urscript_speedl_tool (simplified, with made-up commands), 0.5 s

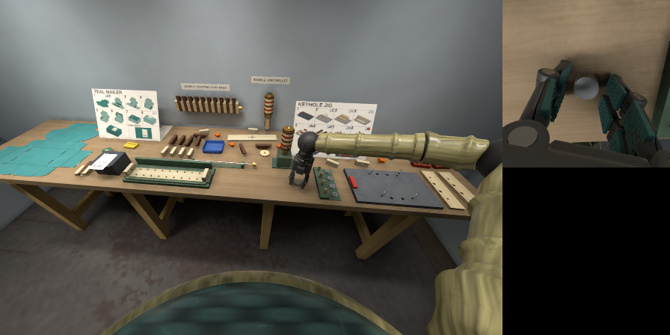R 227 633 559, 0 100 0, 90 0 -43, 46. Base. Camera 657, 0 70 72, 100 0 0

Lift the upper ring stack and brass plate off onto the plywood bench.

speedl(in_tool([0.002, -0.030, -0.130, 0.00, 0.22, 0.00]), a=5)
rq_move(63)
set_base([0.000, 0.000, 0.000])
